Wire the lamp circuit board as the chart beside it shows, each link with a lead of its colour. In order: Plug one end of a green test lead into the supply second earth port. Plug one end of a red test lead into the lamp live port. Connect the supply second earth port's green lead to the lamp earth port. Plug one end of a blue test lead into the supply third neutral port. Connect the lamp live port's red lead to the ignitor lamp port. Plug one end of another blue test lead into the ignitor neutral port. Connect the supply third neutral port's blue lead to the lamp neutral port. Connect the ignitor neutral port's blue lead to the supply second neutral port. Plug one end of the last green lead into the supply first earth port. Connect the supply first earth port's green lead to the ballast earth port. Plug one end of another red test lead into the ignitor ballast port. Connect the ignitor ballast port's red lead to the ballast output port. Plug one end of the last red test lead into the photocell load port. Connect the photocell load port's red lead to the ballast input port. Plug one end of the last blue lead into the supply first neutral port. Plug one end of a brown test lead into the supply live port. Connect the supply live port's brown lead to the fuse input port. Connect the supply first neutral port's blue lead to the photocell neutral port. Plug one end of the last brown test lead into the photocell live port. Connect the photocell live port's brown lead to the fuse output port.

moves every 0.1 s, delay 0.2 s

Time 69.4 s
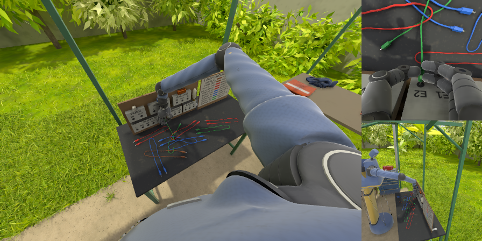C550 R470706421498600504414500450001t500487659i515509660m485512661e558559393 E477549

hold
hold
hold
hold
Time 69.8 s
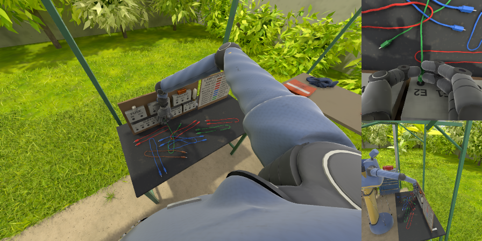C550 R470706422498600504414500450001t500487659i515508660m485512661e558559393 E477549

hold
R502497495
R504497492
R503499492t500522484i500483489m500479487
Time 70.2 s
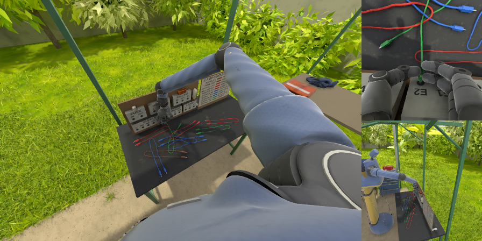C550 R470706422498600504413500450001t500487659i515508660m485512661e558558393 E477549

R501501497
hold
R498500500
R497498501
